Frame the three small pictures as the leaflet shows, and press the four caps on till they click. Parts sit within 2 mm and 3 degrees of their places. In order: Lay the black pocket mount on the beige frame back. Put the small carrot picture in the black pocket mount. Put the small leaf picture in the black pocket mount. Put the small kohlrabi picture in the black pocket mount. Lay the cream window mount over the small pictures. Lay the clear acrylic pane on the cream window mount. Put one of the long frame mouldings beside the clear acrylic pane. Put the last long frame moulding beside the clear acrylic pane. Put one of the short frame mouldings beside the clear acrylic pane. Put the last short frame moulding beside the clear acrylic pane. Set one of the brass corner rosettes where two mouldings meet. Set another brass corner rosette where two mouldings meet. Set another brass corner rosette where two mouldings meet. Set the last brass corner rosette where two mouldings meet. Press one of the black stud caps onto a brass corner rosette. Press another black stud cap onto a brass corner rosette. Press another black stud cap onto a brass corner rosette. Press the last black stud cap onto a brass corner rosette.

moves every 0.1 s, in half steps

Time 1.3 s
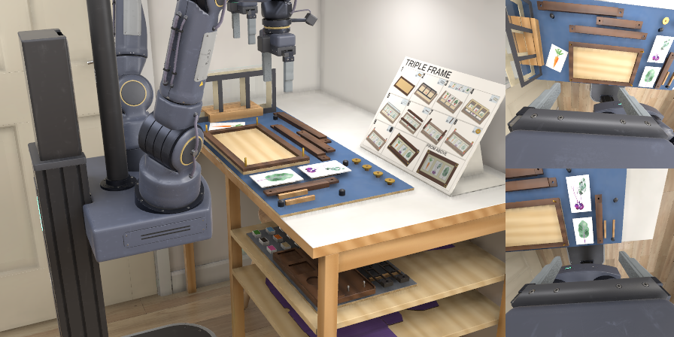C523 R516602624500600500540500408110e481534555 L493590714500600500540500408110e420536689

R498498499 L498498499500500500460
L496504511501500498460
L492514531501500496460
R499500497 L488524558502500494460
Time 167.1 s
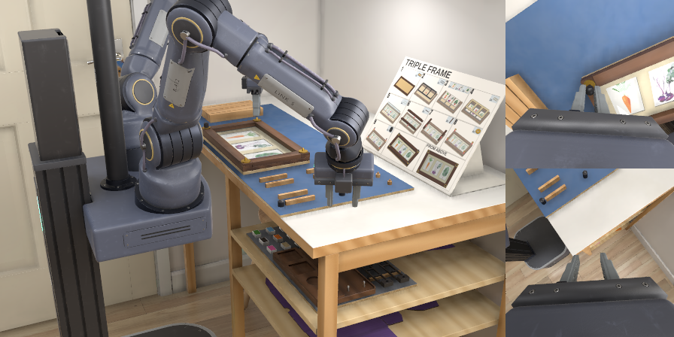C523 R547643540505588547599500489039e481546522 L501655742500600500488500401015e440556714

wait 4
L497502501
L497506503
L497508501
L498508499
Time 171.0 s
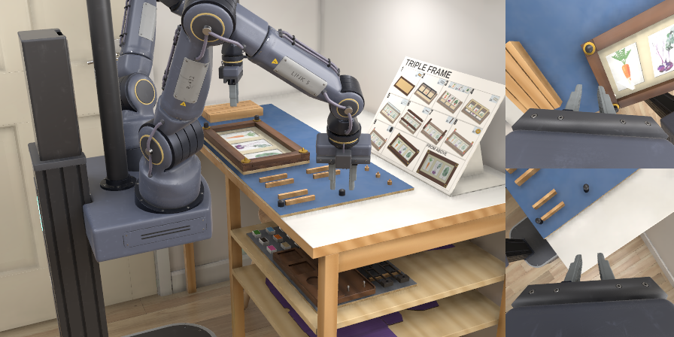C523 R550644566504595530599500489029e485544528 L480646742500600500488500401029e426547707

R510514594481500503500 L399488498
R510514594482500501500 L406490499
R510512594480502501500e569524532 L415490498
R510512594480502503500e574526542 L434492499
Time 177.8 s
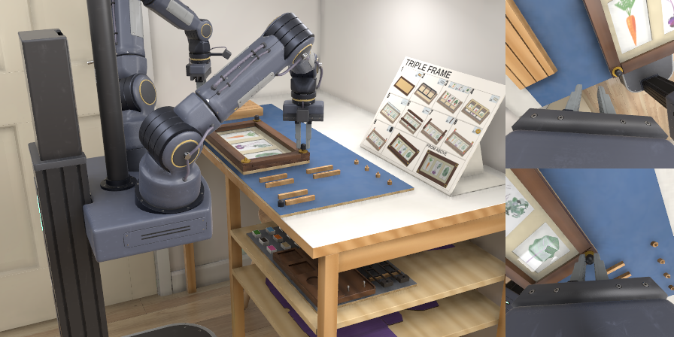C523 R535658666500600500599500489015e522568595 L457644743500600500488500401029e413540696

R499508497
hold
hold
R499510497
R499518497
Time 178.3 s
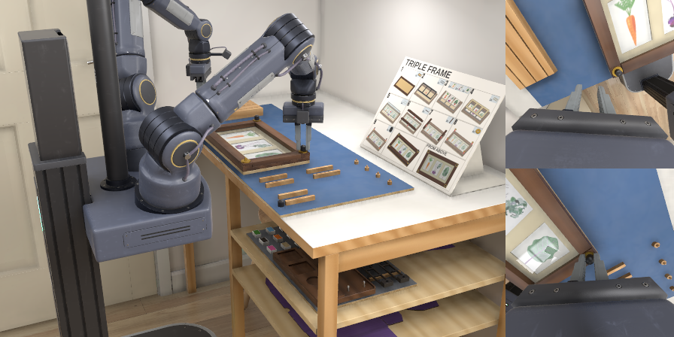C523 R535658666500600500599500489015e522569595 L457644742500600500488500401029e413540696

R499518497
R501516498
R499504497
R499494497
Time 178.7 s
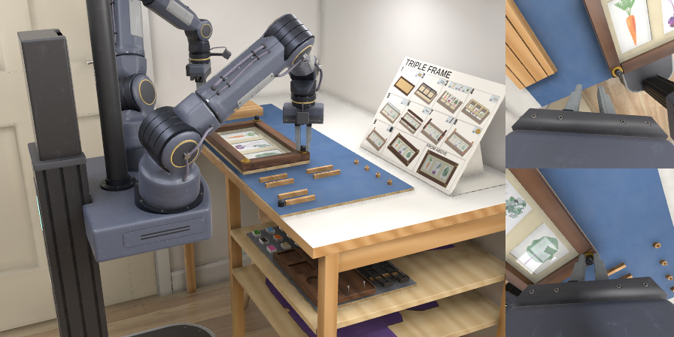C523 R535659666500600500599500489015e522569595 L457644743500600500488500401029e413540696

R499492497
R499490497
hold
hold
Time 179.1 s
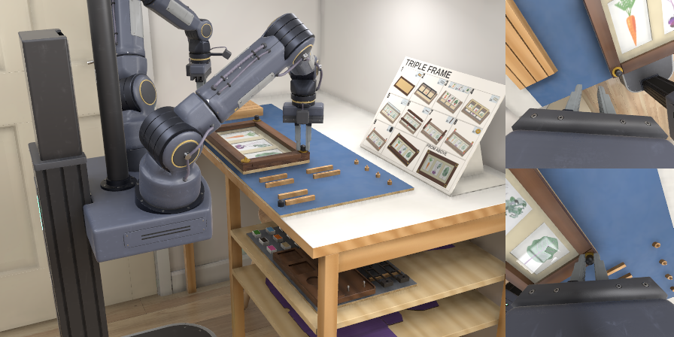C523 R535658666500600500599500489015e522568595 L457644743500600500488500401029e413540696

hold
R499494497500500500514
hold
hold
hold
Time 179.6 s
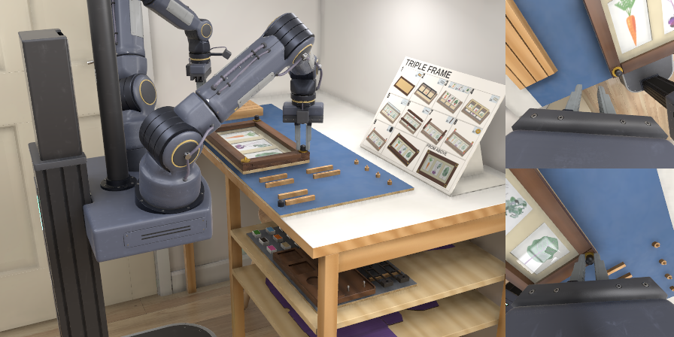C523 R535658666500600500599500489022e522568595 L457643743500600500488500401029e413540696

hold
R499500497
hold
hold
hold
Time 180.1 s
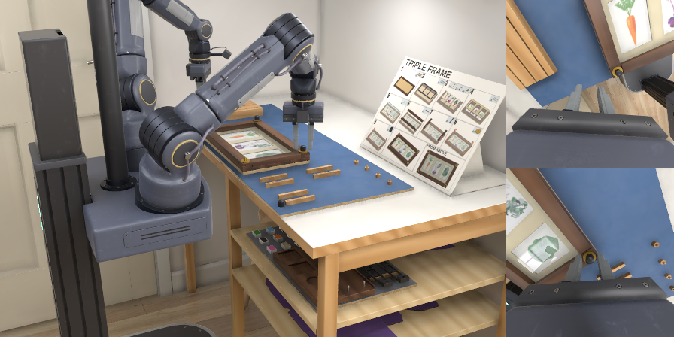C523 R535658666500600500599500489029e522568595 L457644743500600500488500401029e413540696

R498476495500502500500
R496456483500506500500
R488460450501520498500
R479478414500534500500
